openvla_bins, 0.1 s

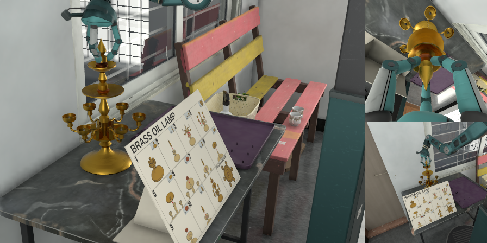R -234 -190 1348, -3 91 41, 24 -39 89, 23, tips 0 -20 152, 17 10 152, -17 10 152. Base. Camera 718, 3 -92 -40

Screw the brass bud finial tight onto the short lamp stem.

128 128 128 127 169 146 14 128 128 128 128 128 128 128 128 128 128 128 128
